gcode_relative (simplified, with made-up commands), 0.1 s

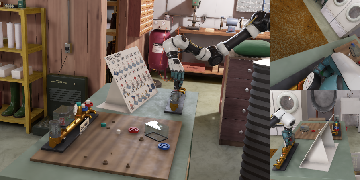R 466 -404 991, 0 -1 -100, 38 92 -1, 25, tips 15 19 124, 15 75 125, 7 43 71, -10 40 64, -21 39 58. Base. Camera 1891 809 1482, -65 -71 -28, -75 66 4

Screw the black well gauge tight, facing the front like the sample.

G91 G1 X-0.6 Y0.5 Z-0.4 A0.0 B-0.6 C-10.1 S10.2
M100 (thumb) -0.1 1.9 -0.2
M100 (index) 0.5 -1.9 -0.2
M100 (middle) 0.0 0.0 -1.3
M100 (ring) 0.0 0.0 -1.3
M100 (little) 0.0 1.1 -1.7
